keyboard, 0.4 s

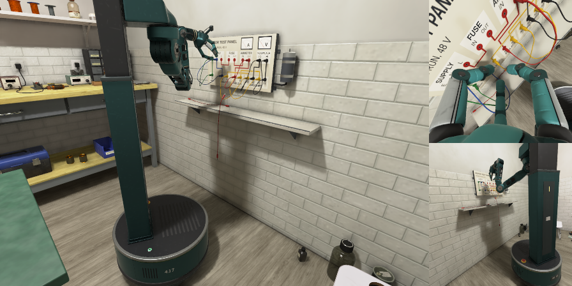R -1 -4 1425, 69 67 28, -37 66 -66, 28, tips 0 -22 152, 19 11 153, -19 11 152. Base. Camera 1133, 0 37 93, 100 -1 0

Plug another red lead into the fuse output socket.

> a47 r7 s16 i1 q2 x1
